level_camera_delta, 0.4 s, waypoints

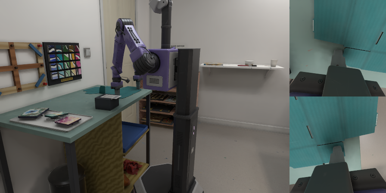R -61 368 1694, 0 100 1, 42 -1 91, 0. L -208 371 1375, 0 100 0, 42 0 91, 0. Base. Camera 383, 0 26 97, 100 0 0

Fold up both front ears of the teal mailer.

R501506500499500499500 L503498512500500500500 B500500500
